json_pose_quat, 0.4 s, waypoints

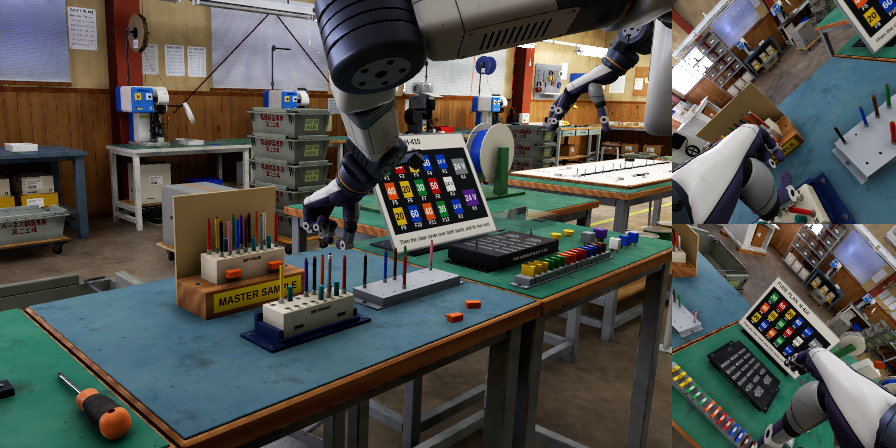R 356 -471 322, 0 0 -100, 100 0 0, 96, tips 15 -12 123, 21 106 124, 4 106 125, -13 107 122, -28 104 102. L 582 143 119, 9 -2 -100, -95 29 -9, 6, tips 17 -32 106, 18 -63 108, 7 -43 74, -10 -40 66, -22 -39 60. Base. Camera -24 963 372, 58 -79 -20, -80 -59 2
{"right": {"position": [0.356, -0.471, 0.322], "rotation": [0.000, 0.707, 0.707, -0.001], "gripper": 0.096, "thumb": [0.015, -0.012, 0.123], "index": [0.021, 0.106, 0.124], "middle": [0.004, 0.106, 0.125], "ring": [-0.013, 0.107, 0.122], "little": [-0.028, 0.104, 0.102]}, "left": {"position": [0.582, 0.143, 0.119], "rotation": [0.031, -0.594, 0.803, -0.035], "gripper": 0.006, "thumb": [0.017, -0.032, 0.106], "index": [0.018, -0.063, 0.108], "middle": [0.007, -0.043, 0.074], "ring": [-0.010, -0.040, 0.066], "little": [-0.022, -0.039, 0.060]}, "base": [0.000, 0.000, 0.000]}

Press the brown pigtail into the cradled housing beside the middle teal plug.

{"right": {"rotation": [0.000, 0.708, 0.707, 0.000]}, "left": {"position": [0.574, 0.006, 0.106], "rotation": [0.033, -0.691, 0.721, -0.032], "middle": [0.007, -0.044, 0.073], "ring": [-0.010, -0.041, 0.065], "little": [-0.021, -0.039, 0.060]}}
